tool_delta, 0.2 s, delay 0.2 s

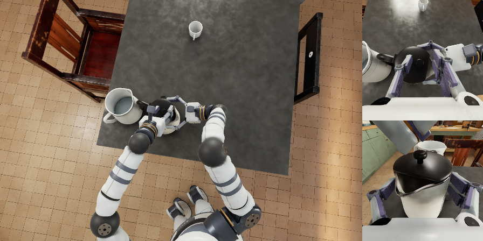R -60 950 204, -95 32 6, 6 0 100, 111. L -73 860 196, 27 73 63, 96 -17 -20, 48. Camera 1878, 0 98 18, 100 0 0

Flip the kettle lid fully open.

R499501501499500500492 L489496515
